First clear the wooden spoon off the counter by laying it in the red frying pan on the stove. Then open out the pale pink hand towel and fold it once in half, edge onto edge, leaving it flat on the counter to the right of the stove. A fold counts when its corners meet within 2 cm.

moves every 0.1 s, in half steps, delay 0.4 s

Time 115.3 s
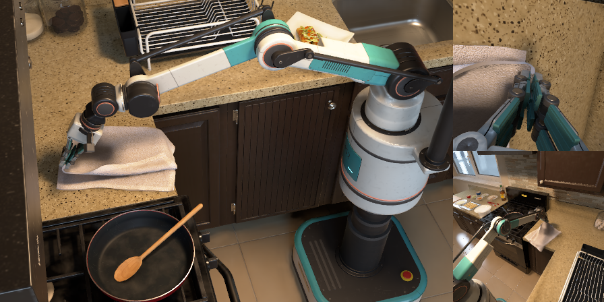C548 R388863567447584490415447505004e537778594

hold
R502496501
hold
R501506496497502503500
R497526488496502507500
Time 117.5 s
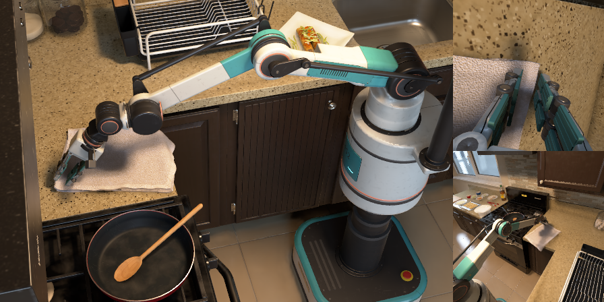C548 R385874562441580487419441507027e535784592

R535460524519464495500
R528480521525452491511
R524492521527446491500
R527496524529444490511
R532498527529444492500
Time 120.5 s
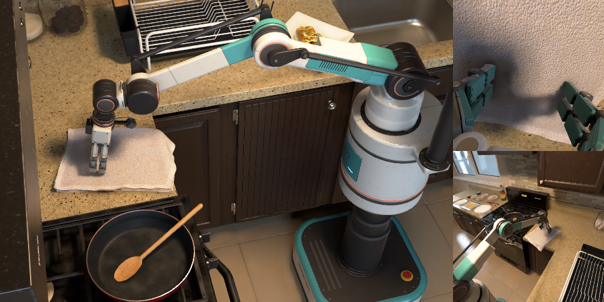C548 R408878582481598500500500400101e535781598

R461496494497476521500
R469496494496480518500
R484496496497488511500
R496498499
hold
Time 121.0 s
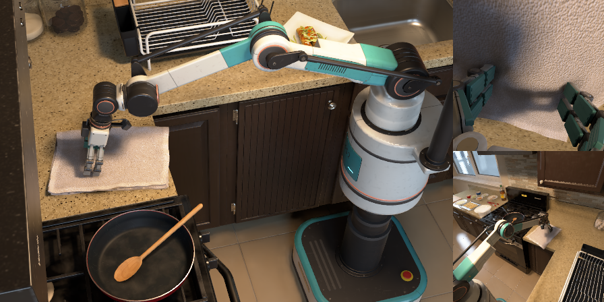C548 R400879581469595494517499401101e534783599

hold
R506474500
R515446502
R530420504499500498500
R543404505501502496504
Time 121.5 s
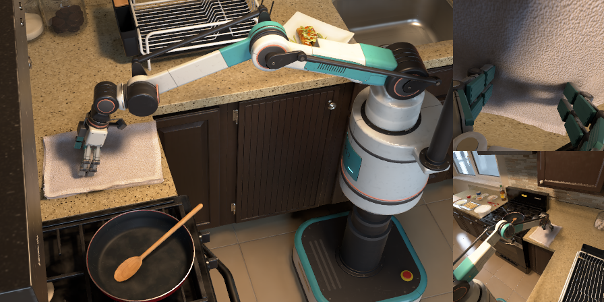C548 R396879580463592490526500403101e534784600

R558402508502504491500
R569406509502508485508
R575410509503510481500
R579414510503508481504
R582414512503508481500
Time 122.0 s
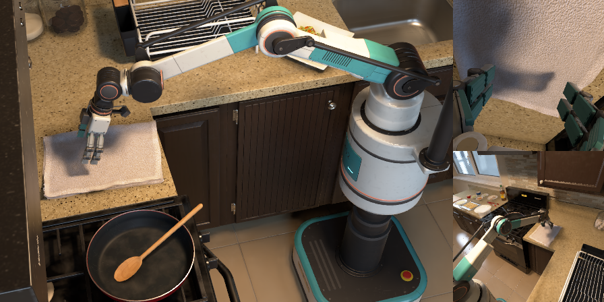C548 R401864581464593490525500403101e539770601

R584414511503508481503
R583412509503508481500
R581414510503510481503
R577420511503508481500
R569426511503508481500
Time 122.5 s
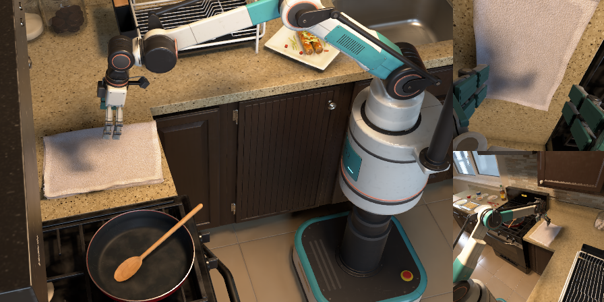C548 R422839584478598495518499402113e553749602

R554442509502506485500
R536462505502504491500
R519480503
R507492502501500498500
hold
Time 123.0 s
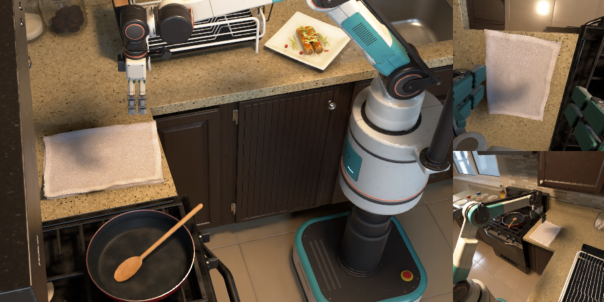C548 R443817586495600499509499400119e566736603

hold
hold
hold
hold
hold
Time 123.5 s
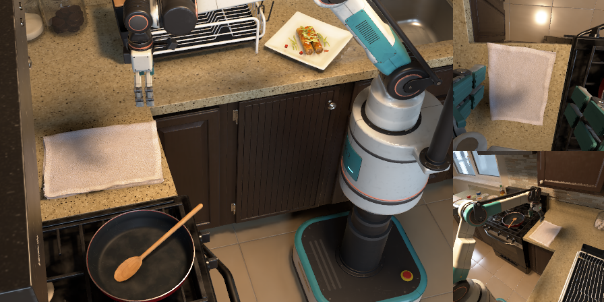C548 R448812587499600500508500400119e568734603

hold
hold
hold
hold
hold
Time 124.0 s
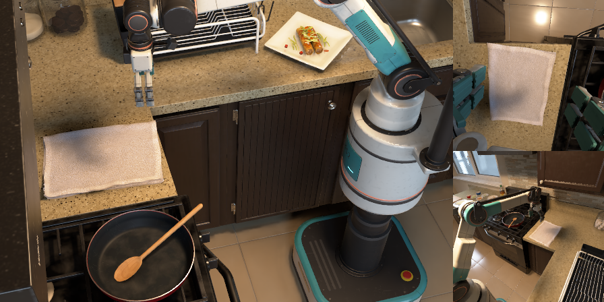C548 R448812587500600500508500400119e568734603

hold
hold
hold
hold
hold
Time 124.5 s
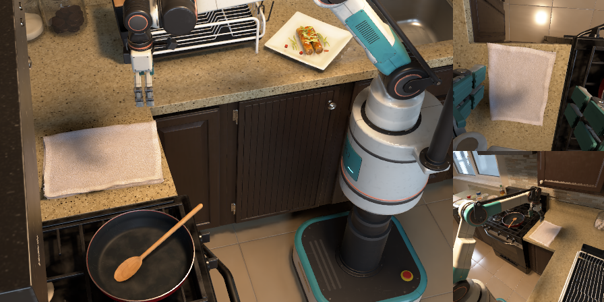C548 R448812587500600500508500400119e568734603

done
